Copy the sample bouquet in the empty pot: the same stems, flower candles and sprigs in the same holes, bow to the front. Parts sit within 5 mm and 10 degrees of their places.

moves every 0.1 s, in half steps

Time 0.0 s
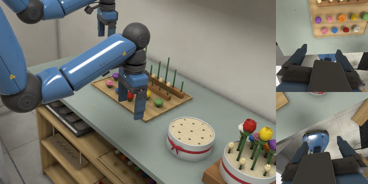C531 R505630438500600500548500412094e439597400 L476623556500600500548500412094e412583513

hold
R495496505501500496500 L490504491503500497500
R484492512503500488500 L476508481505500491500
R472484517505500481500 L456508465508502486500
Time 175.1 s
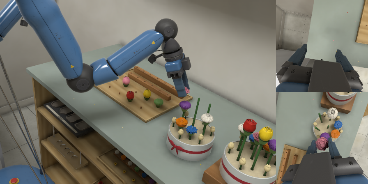C531 R555635473539591486464500407039e465620464 L407639593527591531568504427094e347628525

R558518431
R537534454
R516540480
R504526495
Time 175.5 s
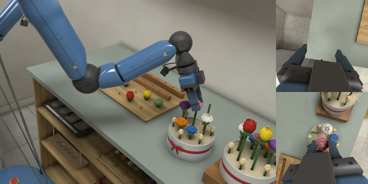C531 R564641463539591486464500407039e469619461 L408638593527591531568504427094e347628525

hold
hold
hold
R500508500
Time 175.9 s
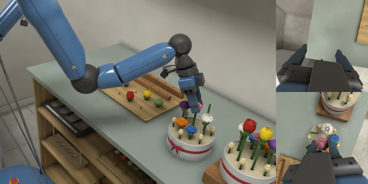C531 R564642463539591485464500407039e468619461 L407639593527591531568504427094e347628525

R500514500
R498516499
R498516499
R500520500
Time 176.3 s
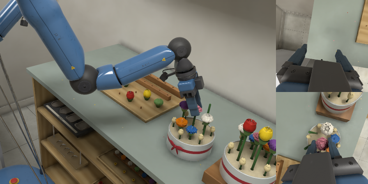C531 R564645463539591485464500407039e467620461 L408639593527591531568504427094e347628525

R500520500
R500512500
hold
hold
R500502500499500502510
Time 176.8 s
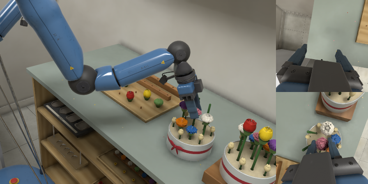C531 R564648463539591485464500407039e466620460 L407638593527591531568504427094e347628525

R500502500499500502509
hold
hold
hold
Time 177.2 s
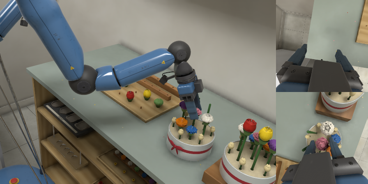C531 R564648463539591485464500407048e466620461 L407639593527591531568504427094e347628525

R500500500
hold
hold
hold
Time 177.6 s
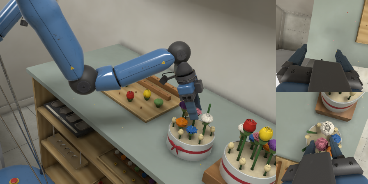C531 R564648463539591485464500407048e466620461 L407638593527591531568504427094e347628525

R500476500
R498452501
R487446503501494498500
R468456504501488498504
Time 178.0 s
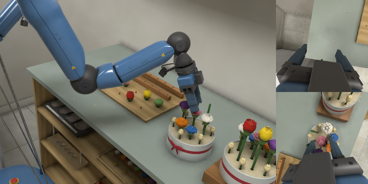C531 R562639463540591487467500406048e467619461 L408639593527591531568504427094e347628525

R439478510501480498500
R416498520501474498500
R403514527501470498500
R404522534501468498500
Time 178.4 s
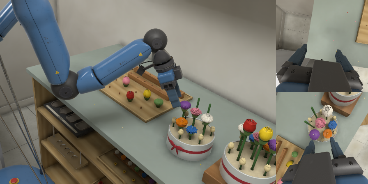C531 R544639468543590495487501401052e453625459 L407639593527591531568504427094e347628525

R408530541501468498500
R412534548501468498500
R418538556501470498500
R423538562501470498500
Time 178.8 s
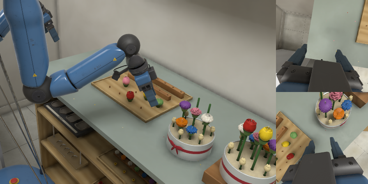C531 R525647479545589506510501401052e431628456 L407638593527591531568504427094e347628525

R429538568501468498500
R436538576501468498500
R444538582503470497500
R451540588503470497500
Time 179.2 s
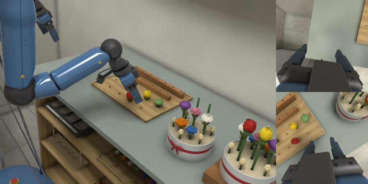C531 R511655496545588517533501406052e419627450 L407638593527591531568504427094e347628525

R458538592501468498500
R464536594501468498500
R472534596502470499500
R479530592502472499500
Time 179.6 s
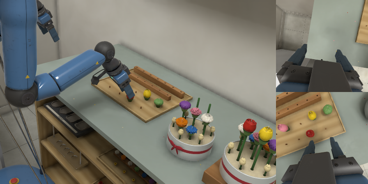C531 R503663516541587527554500416052e420628448 L407638593527591531568504427094e347628525

R486522575502476499500
R491516554502482499500
R496508528
R499502510500498500500
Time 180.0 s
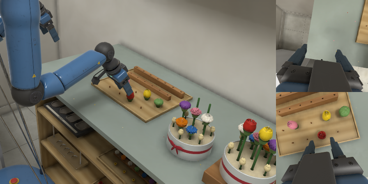C531 R502666526539587531563500422052e424628450 L408639593527591531568504427094e347628525

hold
hold
R507514504
R516528511
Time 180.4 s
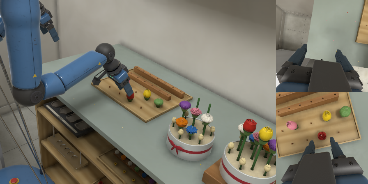C531 R503668527539587531563500422052e425628451 L407638593527591531568504427094e347628525

R520538516
R522542517
R519536514
R514526510
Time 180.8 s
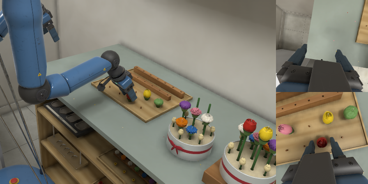C531 R507677530539587531563500422052e428628454 L408639593527591531568504427094e347628525

R507512506
hold
hold
R500500500500500500478
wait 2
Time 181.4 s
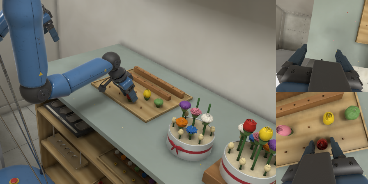C531 R508677531539587531563500422052e429628455 L407639593527591531568504427094e347628525

hold
hold
hold
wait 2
R501476498500500500490
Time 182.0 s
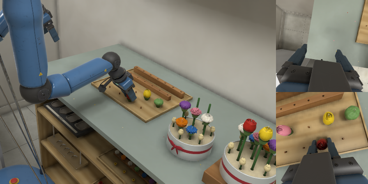C531 R508677531539587531563500422035e429628455 L407639593527591531568504427094e347628525

R504450495
R522436479
R542432460
R556436447
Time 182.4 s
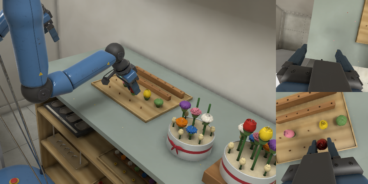C531 R512665526539587532563500422034e430628456 L407639593527591531568504427094e347628525

R564442441
R567448438
R568452436
R568454434
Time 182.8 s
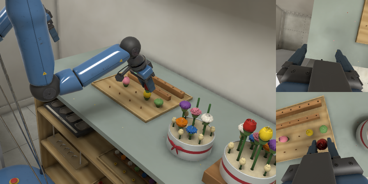C531 R527653513539587532563500422034e437628459 L408639593527591531568504427094e347628525

R570456434
R570458434
R570458434
R570458434
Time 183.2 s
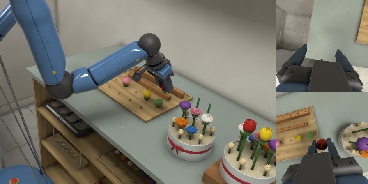C531 R542644498539587532563500422034e449626461 L407639593527591531568504427094e347628525

R569458432
R569460432
R570460434500500500500
R571462432
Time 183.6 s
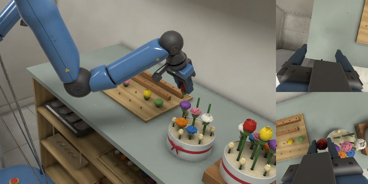C531 R558635484539587532563501422034e465621458 L407639593527591531568504427094e347628525

R571464432
R568470436
R560480442
R543498458
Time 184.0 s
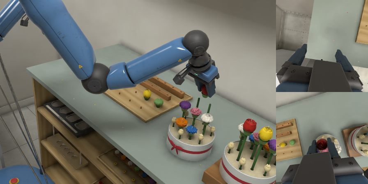C531 R573629470538587532563501422034e479613453 L408639593527591531568504427094e347628525

R525512476
R508512492
R501504498
hold
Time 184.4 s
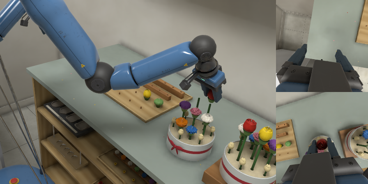C531 R576631466539587532563500422034e480612452 L408639593527591531568504427094e347628525

hold
R500506500
R500514500
R500516500
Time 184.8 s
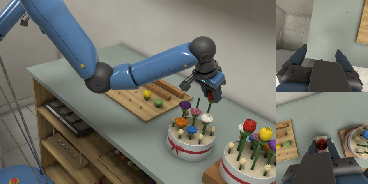C531 R576632466539587532563500422034e480612452 L408638593527591531568504427094e347628525

R500516500
R500518500
R498520499
R498512499
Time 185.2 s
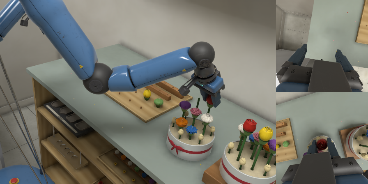C531 R576636466539587532563500422034e479613452 L408639593527591531568504427094e347628525

R500504500
hold
hold
R500502500499500502510
R500502500499500502508
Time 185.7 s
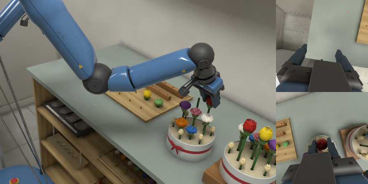C531 R576637466538587531563500422034e479613452 L407639593527591531568504427094e347628525

hold
hold
hold
hold
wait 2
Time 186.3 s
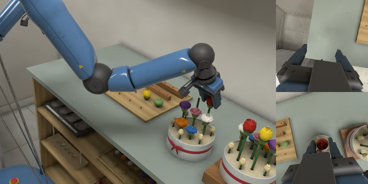C531 R576637466538587531563501422042e479613452 L407638593527591531568504427094e347628525

hold
hold
R500474500
R499448502
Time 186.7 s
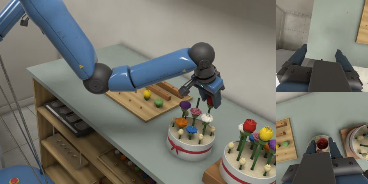C531 R576635466538587531563501422042e479613452 L408639593527591531568504427094e347628525

R494440507500502500500
R485450517500506500500
R466476540500512500500
R449506565500518500509
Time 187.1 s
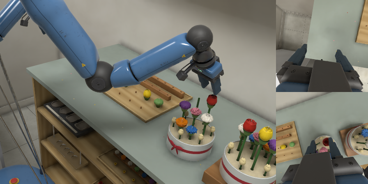C531 R573625471540587529559500419042e479613454 L408638593527591531568504427094e347628525

R440528575500520500500
R438538576500520500500
R438544574500520500500
R439546572500520500500
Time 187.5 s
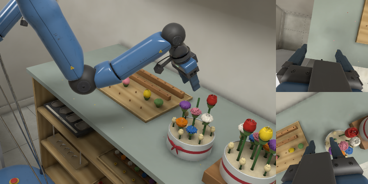C531 R559633487544587522545500411051e464621462 L407639593527591531568504427094e347628525

R441548573500520500500
R441550573500522500500
R439550572502522501500
R439550572502520501500
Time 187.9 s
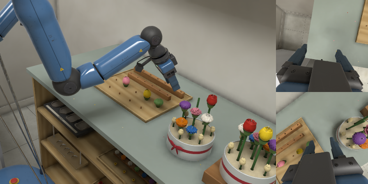C531 R546643503547587515530500405051e451625465 L408638593527591531568504427094e347628525

R441550571500520500500
R441550571500520500500
R439550572500520500500
R439550572500520500500
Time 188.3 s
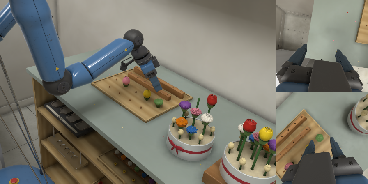C531 R532655519549587507515500401051e443626467 L407638593527591531568504427094e347628525

R441548571502520501500
R445546566502518501500
R455536552500516500500
R467524537500512500500
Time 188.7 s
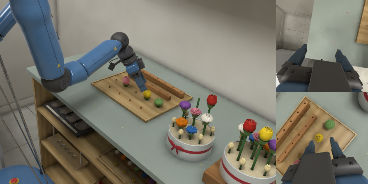C531 R520664533550586500500500400051e441626471 L407639593527591531568504427094e347628525

R482512520
hold
hold
hold
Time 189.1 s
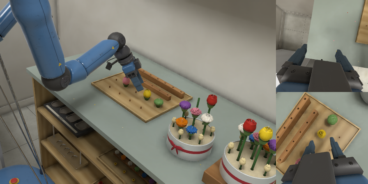C531 R518666535550586499498500400051e441626472 L407639593527591531568504427094e347628525

hold
R510514501
R521530500
R525538499
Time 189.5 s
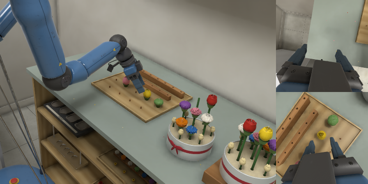C531 R520669535550587499498500400051e442625473 L407639593527591531568504427094e347628525

R525540499
R523536498
R516528500
R508514500
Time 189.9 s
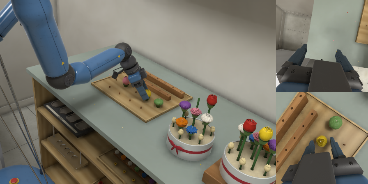C531 R525677535550587499498500400051e445625474 L408639593527591531568504427094e347628525

hold
hold
R500498500500500500479
hold
hold
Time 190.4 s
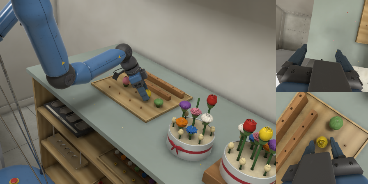C531 R525678535550587499498500400049e445625474 L407639593527591531568504427094e347628525

hold
hold
hold
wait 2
R501474498500500500490
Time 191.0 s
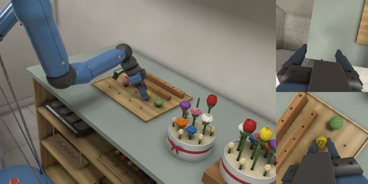C531 R525677535550587499498500400034e445625474 L408639593527591531568504427094e347628525

R504446493
R518430472
R532424451
R543426435
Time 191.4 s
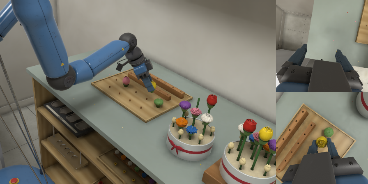C531 R530661528550587499498500400033e445625473 L407639593527591531568504427094e347628525

R549434428
R552438423
R552442423
R553444421
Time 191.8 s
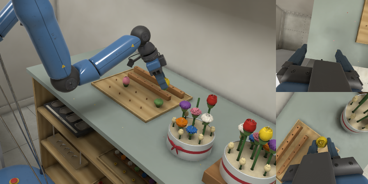C531 R542648511550587499498500400033e449625470 L408639593527591531568504427094e347628525

R553444419
R553446419
R553448419
R554450417
